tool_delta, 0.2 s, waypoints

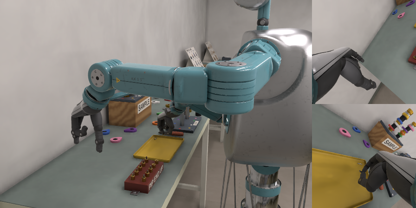R 42 481 1323, -1 100 -1, -58 0 82, 0, tips 18 37 106, 19 53 108, 6 44 67. L -182 310 791, 0 100 0, 79 0 -61, 51, tips 15 -1 125, 15 -92 125, 6 -44 74. Base. Camera 517, 0 25 97, 100 0 0

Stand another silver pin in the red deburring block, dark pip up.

R514486489498487472500t500501500i500498499m500500500 L500500500500500500499t500500500m500500500 B500500500
